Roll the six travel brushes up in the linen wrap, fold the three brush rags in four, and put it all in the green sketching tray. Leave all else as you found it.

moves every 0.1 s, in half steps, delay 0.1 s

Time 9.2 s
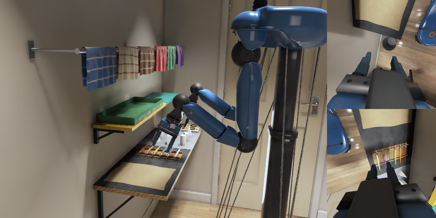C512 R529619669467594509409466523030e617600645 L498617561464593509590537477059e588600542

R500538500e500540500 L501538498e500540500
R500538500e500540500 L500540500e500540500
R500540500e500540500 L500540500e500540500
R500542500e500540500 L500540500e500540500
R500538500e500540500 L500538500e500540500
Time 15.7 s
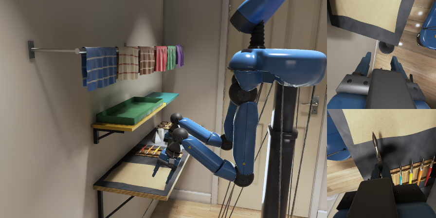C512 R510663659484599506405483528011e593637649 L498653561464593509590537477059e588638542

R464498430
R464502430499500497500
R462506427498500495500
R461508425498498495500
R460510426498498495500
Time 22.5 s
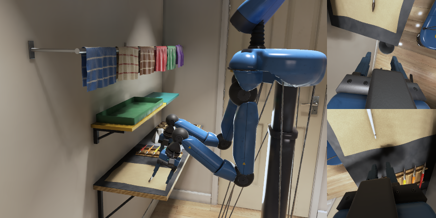C512 R502664659479598506406479528027e588636649 L498653561464593509590537477059e588638542

R526502569
R526502571
R526504571
R524506564
R519506554
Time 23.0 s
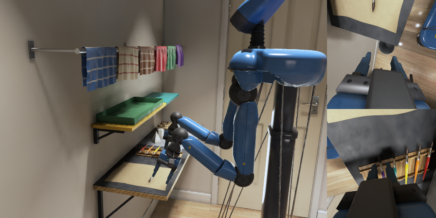C512 R510665678480598505406479528027e592637652 L498653561464593509590537477059e588638542

R514506543
R508510531
R503516522
R500522519
R498524516
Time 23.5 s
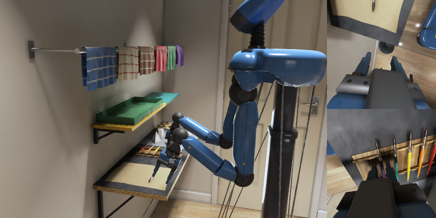C512 R512669688480598506406479528027e593637654 L498653561464593509590537477059e588638542

R497520514
R499516510
R500508506
hold
R501500498
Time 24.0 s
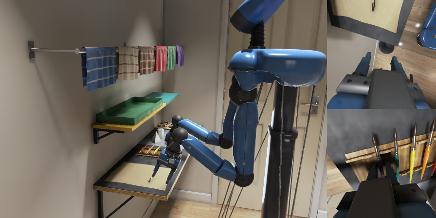C512 R512673691480598506406479528027e593637655 L498653561464593509590537477059e588638542

hold
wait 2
R500500500500500500494
hold
hold
R500500500500500500494
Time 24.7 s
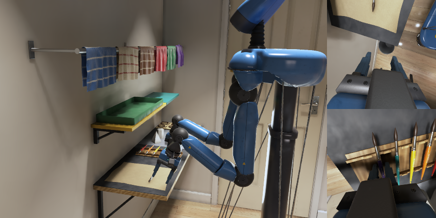C512 R512673691480598506406479528021e594637654 L498653561464593509590537477059e588638542

hold
R500498500500500500494
hold
R500500500500500500496
R500500500
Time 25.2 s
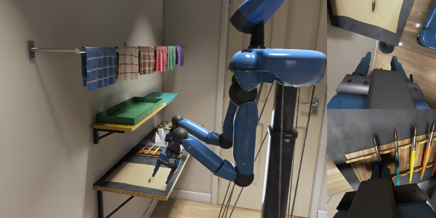C512 R512673691480598506406479528011e594637655 L498653561464593509590537477059e588638542

hold
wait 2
R502490501
R503482499
R503480499
R501482496502500501500
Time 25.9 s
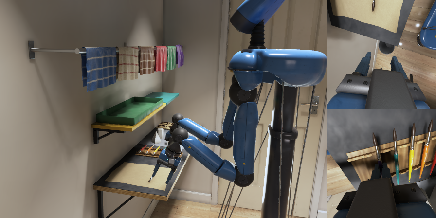C512 R512671691480598506406479528010e593637655 L498653561464593509590537477059e588638542

R498486487502500505500
R496488471502500511500
R490490452504500518500
R484490433506498524500
R480490419508498526500
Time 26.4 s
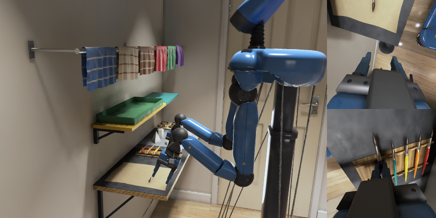C512 R510667682470595509409468527010e598637652 L498653561464593509590537477059e588638542

R478492412508498526500
R477494411505498521500
R477496415503498516500
R478500420
R476502419
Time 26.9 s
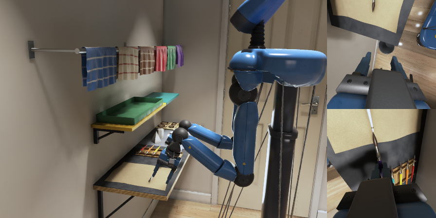C512 R504666659452587514417450523010e609638647 L498653561464593509590537477059e588638542

R473500416
R472502411
R472502411
R473502416
R476502424
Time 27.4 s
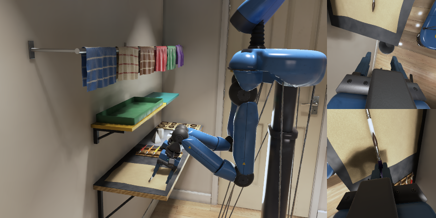C512 R497666635452587514417450523010e601638646 L498653561464593509590537477059e588638542

R477504432
R482504445
R487504459
R492508474
R496512482
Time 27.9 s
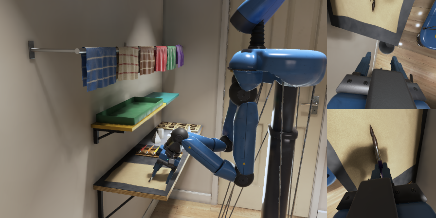C512 R492668619452587514417450523010e592636641 L498653561464593509590537477059e588638542

R496516486
R498518489
R496516492
R498514495
hold
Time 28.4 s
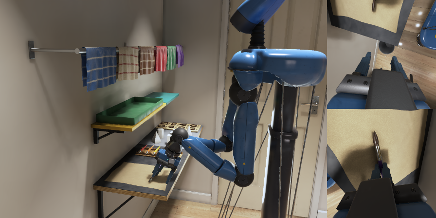C512 R491672616452587514417450523010e591636640 L498653561464593509590537477059e588638542

hold
R500500500
hold
R500500500500500500510
R500498500500500500508
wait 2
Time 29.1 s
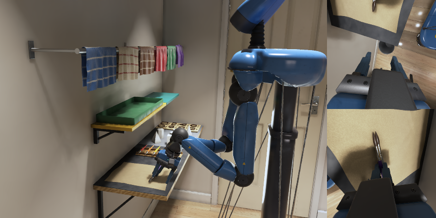C512 R491673616452587514417450523020e591636640 L498653561464593509590537477059e588638542

hold
hold
hold
hold
hold
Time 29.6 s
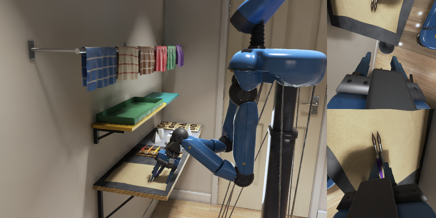C512 R491673616452587514417450523018e591636640 L498653561464593509590537477059e588638542

R504494499
R510488497
R511482498
R513480500501500498503
R514476514499500491500
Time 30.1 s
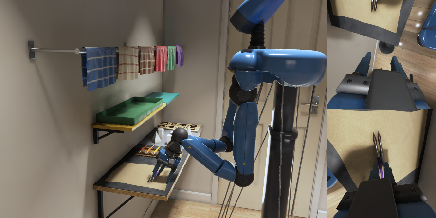C512 R492671615452587514417450523018e592636640 L498653561464593509590537477059e588638542

R517472529495500483506
R519472541494500481500
R519476541495500479500
R513486524496500486500
hold
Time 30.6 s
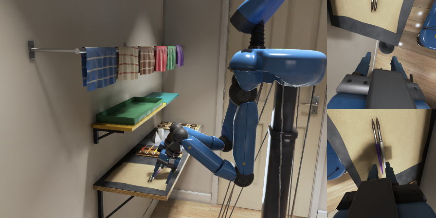C512 R497664623465593510410463525024e589636641 L498653561464593509590537477059e588638542

R500500500
hold
R501500503
R501500520
R502500537
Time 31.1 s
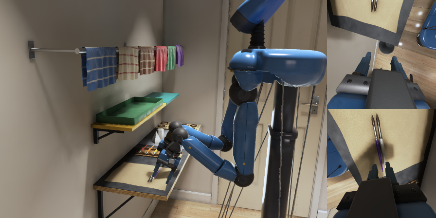C512 R498663624467594510410465525024e589636641 L498653561464593509590537477059e588638542

R503500550500502500500
R505500557
R505500563
R504500567500502500500
R505502570
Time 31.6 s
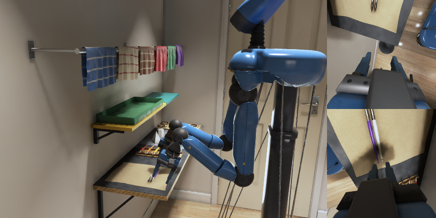C512 R499663638467594510410465526024e592637645 L498653561464593509590537477059e588638542

R506502572
R505500570
R505500570501502498500
R505502570
R504502573500500500500
